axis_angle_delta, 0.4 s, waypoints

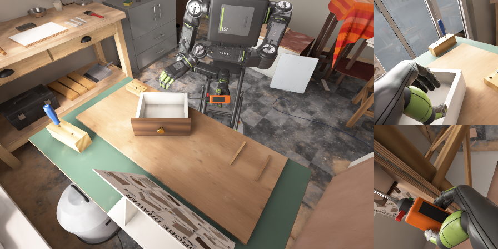R 401 -13 884, 88 -1 48, 48 11 -87, 36, tips 14 22 124, 23 73 126, 6 72 125, -10 43 56, -22 42 51. L 459 -280 981, 3 -39 -92, -78 57 -27, 34, tips 15 -22 124, 21 -70 125, 4 -71 125, -13 -73 122, -27 -75 109. Base. Camera 1245 -4 1594, -65 -14 -74, -22 97 1

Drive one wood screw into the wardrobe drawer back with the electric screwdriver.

right position: 0.0 0.0 0.1; rotation: -0.86 -0.38 0.35 0.2; gripper: 2.1; thumb: 0.4 4.3 -1.9; index: -0.2 -2.2 -0.6; middle: 0.0 -2.3 -1.0; ring: 0.0 0.0 0.0; little: 0.1 0.0 0.0
left position: 0.0 0.3 -0.4; rotation: -0.24 0.35 0.91 15.6; gripper: 3.7; thumb: 0.0 0.2 0.0; index: 0.0 -0.2 0.0; middle: 0.0 -0.1 0.0; ring: 0.0 0.0 0.0; little: 0.0 -0.1 0.0
base: 0.0 0.0 0.0
